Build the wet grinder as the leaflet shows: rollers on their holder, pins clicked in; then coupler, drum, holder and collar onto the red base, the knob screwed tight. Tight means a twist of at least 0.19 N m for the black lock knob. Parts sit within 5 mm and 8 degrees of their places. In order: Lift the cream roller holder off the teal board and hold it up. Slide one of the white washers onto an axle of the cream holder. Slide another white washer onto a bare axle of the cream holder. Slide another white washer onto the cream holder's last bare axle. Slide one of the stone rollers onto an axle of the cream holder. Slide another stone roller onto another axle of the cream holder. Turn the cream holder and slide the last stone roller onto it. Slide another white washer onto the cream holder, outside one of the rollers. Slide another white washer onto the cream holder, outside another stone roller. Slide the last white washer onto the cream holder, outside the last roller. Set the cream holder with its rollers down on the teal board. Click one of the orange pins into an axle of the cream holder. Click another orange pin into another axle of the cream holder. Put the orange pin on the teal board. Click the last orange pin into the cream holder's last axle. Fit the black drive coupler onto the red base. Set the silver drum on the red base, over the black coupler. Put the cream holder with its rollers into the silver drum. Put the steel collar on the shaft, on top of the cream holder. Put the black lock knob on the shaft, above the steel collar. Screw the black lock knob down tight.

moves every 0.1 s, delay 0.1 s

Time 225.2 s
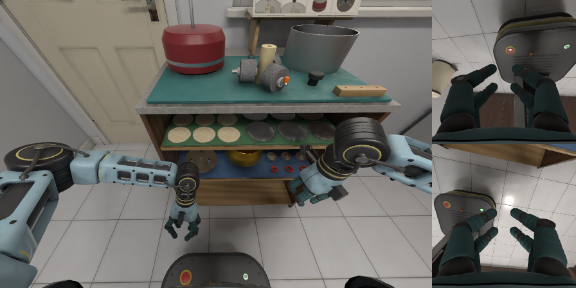C547 R562603292501600500598499520020t519481631i519518631m481518631r481482631e624557249 L472643276484589457598510484024t519520631i519480631m481481631r481520631e409569291

L537537454485508499500
L537537454485508499500
L537537455485508499500
L533538458487507498500
L527538462489506498500
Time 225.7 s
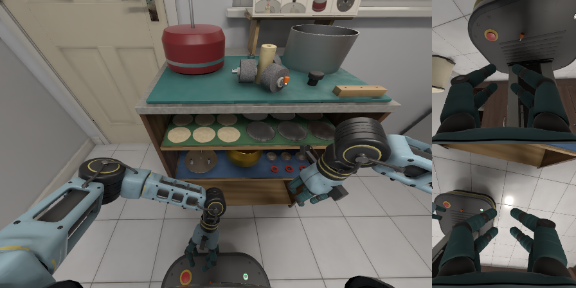C547 R561603292501600500598499520020t519481631i519518631m481518631r481482631e624557249 L488659256477576440595504469024t519520631i519480631m481480631r481520631e432589291

L518540470492504499500
L509541477
L502541483498501499500
L498539487
L497532491
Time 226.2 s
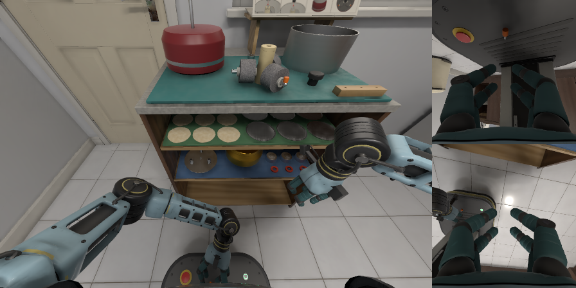C547 R561603292501600500598499520020t519481631i519518631m481518631r481482631e624557250 L494674245474570434593501464024t519520631i519480631m481480631r481520631e441598285

L497524494
L498514496
hold
hold
hold
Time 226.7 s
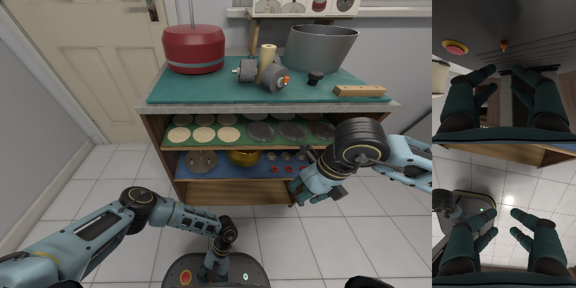C547 R561603292501600500598499520020t519481631i519518631m481518631r481482631e624557250 L493683243474570434593500464024t519520631i519480631m481480631r481520631e443602281

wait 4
L500501500
hold
hold
L499500500
hold
hold
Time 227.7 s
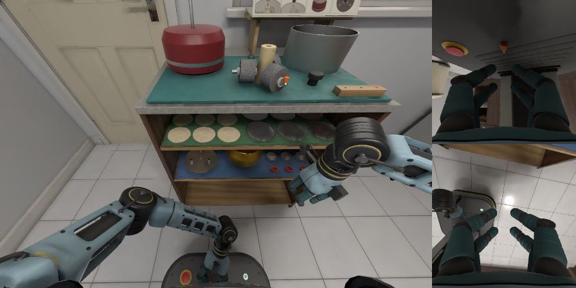C547 R561603292501600500598499520020t519481631i519518631m481518631r481482631e624557250 L493684243475571434593500464024t519520631i519480631m481480631r481520631e444602281

L499504499t500498499i500503499m500503499r500497499
L499510498500501500500t500494498i500509497m500509497r500491497
L499517496t500498499i500503499m500503499r500497499
L498522495t500495499i500508498m500508498r500492498
L498522496501501500500t500503502i500496502m500495502r500504502
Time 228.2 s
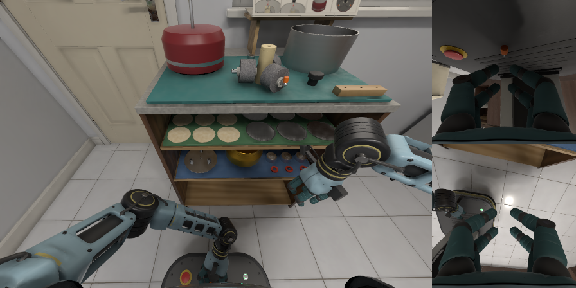C547 R561603292501600500598499520020t519481631i519518631m481518631r481482631e624557250 L492688242474570434593500464015t519516630i519485629m481486629r481515629e445604279

L498519497
L499513498m500494502
L500508499
L500504499
L500502500
